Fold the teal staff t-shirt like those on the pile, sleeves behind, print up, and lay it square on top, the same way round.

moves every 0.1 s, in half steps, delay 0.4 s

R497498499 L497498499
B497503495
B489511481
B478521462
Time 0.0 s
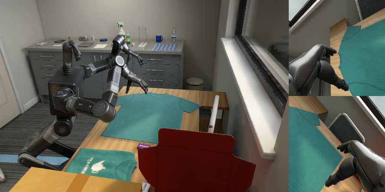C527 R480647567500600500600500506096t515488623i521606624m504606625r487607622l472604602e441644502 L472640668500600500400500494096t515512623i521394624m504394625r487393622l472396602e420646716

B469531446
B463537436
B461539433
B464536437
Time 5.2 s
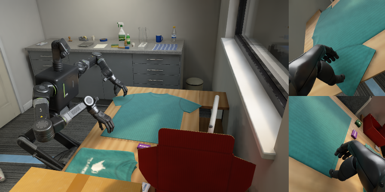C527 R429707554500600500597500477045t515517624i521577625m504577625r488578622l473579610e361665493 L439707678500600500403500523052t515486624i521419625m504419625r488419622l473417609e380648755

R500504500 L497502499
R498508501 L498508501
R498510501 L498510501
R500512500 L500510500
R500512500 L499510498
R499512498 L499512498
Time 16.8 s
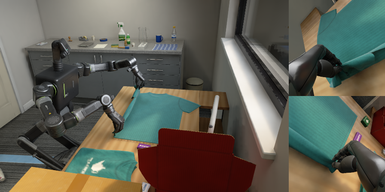C527 R448705549478597505595523477000t515539625i521553626m501550626r487547621l473549609e376663501 L481688668479598505405478523000t515462625i522450626m502453625r488453622l473451610e420660727

R515502495503500516500 L538518491502500508500
R515504495503500516500 L538520491503500507500
R515504495503500516500 L538524491503500507500
R514506496503500516500 L533526491502500508500
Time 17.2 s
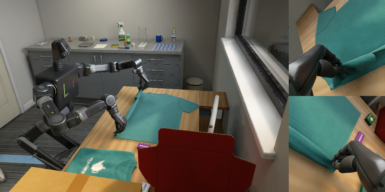C527 R451705549469595507592531478000t515539625i521553626m501550626r487547621l473549609e380662504 L489691667472596506407471522000t515462625i522450626m502453625r488453622l473451610e425660720

R514508496505500515500 L532530492502500508500
R512508497505500515500 L528532494503500507500
R510508498504500514500 L525532493503500505500
R508508498501500513500 L522530494503500505500
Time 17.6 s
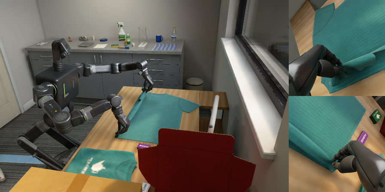C527 R453706548460591509589541479000t515539625i521553626m501550626r487547621l473549609e384662507 L495694666467594508408466522000t515462625i522450626m502453625r488453622l473451610e429660714

R507510497501500513500 L518528496
R505508497502500510500 L514524496502500504500
R504506498503500507500 L509520496
R502502499502500504500 L504510498501500502500
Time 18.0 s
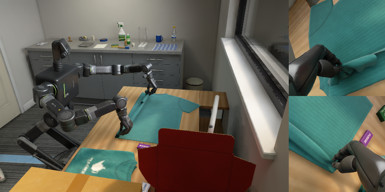C527 R456708547450586512584551480000t515539625i521553626m501550626r487547621l473549609e389661512 L502701664462592509411461521000t515462625i522450626m502453625r488453622l473451610e433661704

hold
hold
hold
hold
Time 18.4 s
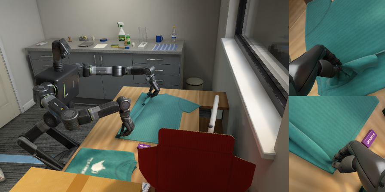C527 R457710547445582513580557481000t515539625i521553626m501550626r487547621l473549609e392662514 L505706663459591510412458521000t515462625i522450626m502453625r488453622l473451610e434662700

R497498499
hold
hold
hold
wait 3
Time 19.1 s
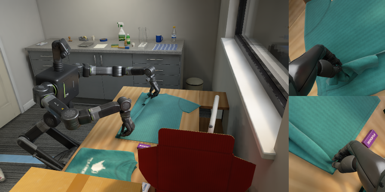C527 R457710547444582513580557481000t515539625i521553626m501550626r487547621l473549609e392662514 L505706663459591510412458521000t515462625i522450626m502453625r488453622l473451610e434662700

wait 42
R497498499498500496500 L500498500498500496500
R497498499498500492500 L502500499497500493500
R497498499498500486500 L504504498497498488500
R498498501496500482500 L505506497498498486500
R497498499494500478500 L510506498497500484500
R496498500494500478500 L510506498495500485500
R496498500496502482500 L508506498496500486500
R496498502498500486500 L504504498497500488500
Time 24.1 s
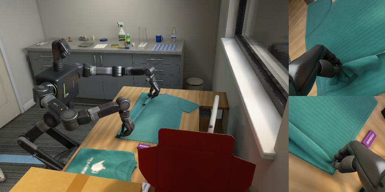C527 R457710547449586512583552480000t515539625i521553626m501550626r487547621l473549609e389662512 L506707663464593508410463521000t515462625i522450626m502453625r488453622l473451610e433664703

Le497498508
hold
L500496500
hold
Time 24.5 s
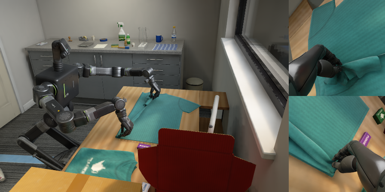C527 R457710547460591509589541479000t515539625i521553626m501550626r487547621l473549609e386663509 L508709663472596506407471522000t515462625i522450626m502453625r488453622l473451610e432665705

hold
hold
R502500499496500486500t505539480i498478490m503490495r500502501l499502500 L501498497498500490500t505463481i497521490m502507496r500497500l499498500
R505500497495500474500t502517492i500496498m502502498r499512501l498511501 L505502497496500482500t502484492i499504497m501495499r499490501l498493501
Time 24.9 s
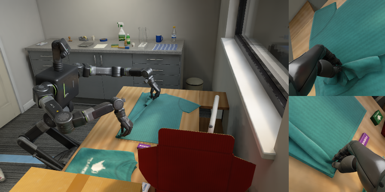C527 R458710547463593509590538479000t515539625i521553626m501550626r487547621l473549609e385663508 L508709663475597505406474522000t515462625i522450626m502453625r488453622l473451610e431665706

R505502497492500468500t500489499i500514499m501518500r499522501l499523501 L508504498495500476500t501510499i499484500m500480501r499476501l498479501
R507500497493500470500t499479500i500520499m501518500r500522500l500521500 L510502498495500476500t501520500i500479500m501479501l500475500
R508502498495500474500t499476500i499520498m502516499r501513499 L510502498495500480500t501524501i499480499m501483500r501483499l501482499
R510502498496500478500t500486500i500511499m502511499r501508499l501507499 L512500497497500484500t500514501i500487500m502488500r501492499l502491498
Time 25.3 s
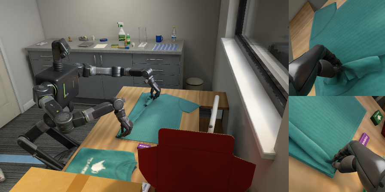C527 R458710547465593508591536478000t515539625i521554626m501551626r487547622l473549609e384663508 L509709662476597505406475522000t514462625i522450626m502453625r488453622l473451610e431665707

R510500498496500482500t500496500i500503500m501506500l501505499 L511500495497500488500t500504500i500495500m501494500l501497499
R510500498496500486500r500503500 L513498494498500492500t500499500
R510500498498500490500t500501500 L512500497499500494500
R511500495498500490500i500499500 L514498496
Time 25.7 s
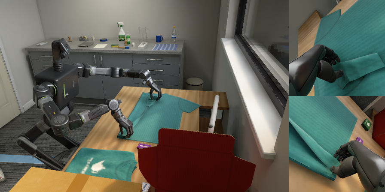C527 R461711546486599503596515477037t515520624i521574625m504570625r487571622l472573610e379665504 L512711662492600502403491523036t515480624i521429625m503430625r487428622l472425610e428669712

R511498495498500492500 L514500496500500496500
R512498497498500492500 L514498496498500496500
R512498497 L514498496498500496500
R514498496500500496500 L514498498498500496500
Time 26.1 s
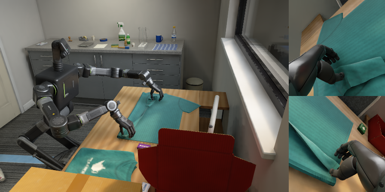C527 R463712546494600501597506477041t515519624i521575625m504575625r488574622l473577609e378666503 L515711661497600501403497523040t515481624i521425625m504426625r488425622l472423609e428669711

R514498496498500496500 L514498496
R514498496 L514498496
R508498498499500498500
L502496499
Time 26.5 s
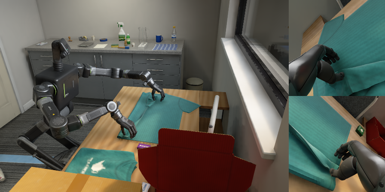C527 R466712545498600501597502477041t515519624i521574625m504575625r488575622l473577609e378667504 L518711660499600500403499523040t515481624i521425625m504426625r488425622l472423609e429669709

hold
hold
hold
hold
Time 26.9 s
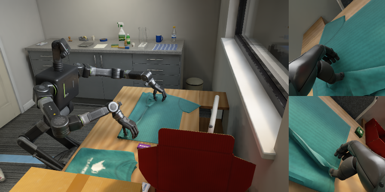C527 R469712544500600500597500477041t515519624i521574625m504575625r488575622l473577609e379667504 L520712660500600500403500523040t515481624i521425625m504426625r488425622l472423609e430669707

R505496497t500503500i500499500m500499500r500496500l500495500 L504494498t500502500i500498500m500497500r500497500l500497500
R514492496t501514498i500493499m500496499r500495500l500494500 L508488498
R524488495t500504500i500498500m500498500r500497500l500497500 L512482497l500498500
R528486494t501514497i500492499m500495499r500496500l500496500 L514478496t500501500
R530480493t500494501i500502500m500500501r500502500l500502500 L515472495
R528476494 L515468495
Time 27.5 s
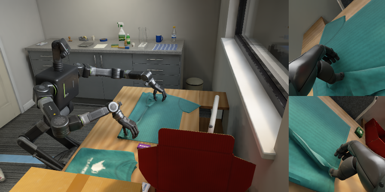C527 R469712544500600500597500477039t515520624i521574625m504574625r488573622l472574609e380666505 L521711660500600500403500523042t515482624i521424626m504424625r487424622l472422609e430669706

R527470492i500504501 L515466495
R526466495 L515466493
R523462494m500500499l500501500 L513464494
R520458495 L510464493
